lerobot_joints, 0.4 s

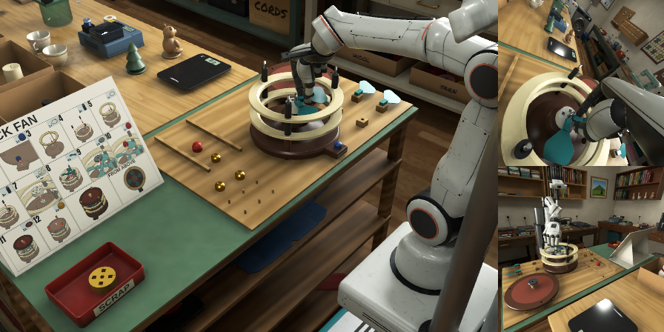R joints 9 -13 117 -36 48 19, 551 -122 133, 1 -7 -100, 87 -49 4, 0, tips 18 51 176, 24 82 177, 9 64 90, -14 60 80, -31 59 73. Torso joints 305. Base. Camera -240 860 883, 56 -54 -62, -71 -70 -3
{"j1.pos": 9.1, "j2.pos": -13.1, "j3.pos": 116.8, "j4.pos": -35.5, "j5.pos": 48.3, "j6.pos": 18.9, "grip.pos": 0, "thumb_x.pos": 18.2, "thumb_y.pos": 51.0, "thumb_z.pos": 176.4, "index_x.pos": 23.6, "index_y.pos": 81.8, "index_z.pos": 177.3, "middle_x.pos": 9.1, "middle_y.pos": 63.6, "middle_z.pos": 89.9, "ring_x.pos": -14.4, "ring_y.pos": 60.4, "ring_z.pos": 80.4, "little_x.pos": -31.0, "little_y.pos": 58.8, "little_z.pos": 72.9, "t1.pos": 304.8, "forward.pos": 0.0, "left.pos": 0.0, "turn_left.pos": 0.0}

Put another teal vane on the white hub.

{"j1.pos": 0.5, "j2.pos": -9.1, "j3.pos": 113.2, "j4.pos": -57.8, "j5.pos": 68.6, "j6.pos": 50.1, "grip.pos": 0, "thumb_x.pos": 19.6, "thumb_y.pos": 56.9, "thumb_z.pos": 174.9, "index_x.pos": 24.2, "index_y.pos": 76.5, "index_z.pos": 175.7, "middle_x.pos": 9.1, "middle_y.pos": 63.6, "middle_z.pos": 89.9, "ring_x.pos": -14.6, "ring_y.pos": 60.8, "ring_z.pos": 80.0, "little_x.pos": -30.4, "little_y.pos": 58.7, "little_z.pos": 72.9, "t1.pos": 304.8, "forward.pos": 0.0, "left.pos": 0.0, "turn_left.pos": 0.0}
